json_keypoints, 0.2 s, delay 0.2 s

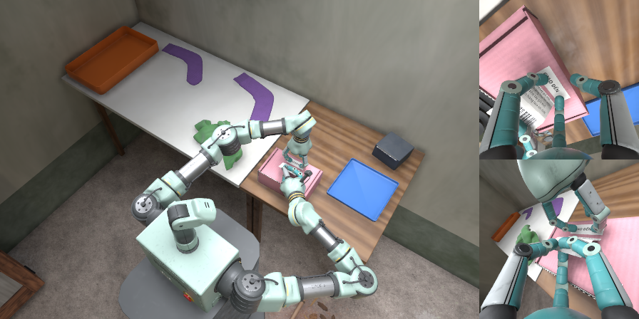R 517 -32 131, 66 70 -27, 14 -47 -87, 5, tips 0 -10 146, 10 2 146, -3 10 145. L 604 -26 98, 4 0 -100, 100 8 4, 41, tips 0 29 147, 24 -14 146, -25 -14 146. Base. Camera -208 -428 1345, 43 38 -81, 64 -77 -2
{"right": {"points": [438.1, -115.7, 163.3, 515.8, -26.0, 141.7, 519.2, -37.5, 120.2], "thumb": [0.0, -10.5, 145.8], "index": [9.6, 2.0, 145.7], "middle": [-3.3, 10.0, 144.7]}, "left": {"points": [599.3, -25.8, 218.3, 634.2, -23.6, 99.6, 573.6, -28.4, 97.2], "thumb": [0.0, 28.7, 146.7], "index": [24.5, -13.8, 146.2], "middle": [-24.9, -13.7, 146.4]}, "base": [0.0, 0.0, 0.000]}

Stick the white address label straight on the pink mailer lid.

{"right": {"points": [438.7, -115.7, 162.8, 514.1, -18.3, 155.4, 522.1, -45.2, 105.3], "thumb": [0.0, -23.0, 146.1], "index": [21.0, 12.0, 146.8], "middle": [-29.0, 17.0, 146.2]}, "left": {"points": [599.9, -25.5, 211.8, 636.8, -22.7, 93.1, 572.5, -27.8, 90.6], "thumb": [0.0, 28.9, 146.7], "index": [27.6, -15.9, 148.2], "middle": [-25.9, -16.1, 148.0]}, "base": [-0.2, -0.1, 0.000]}
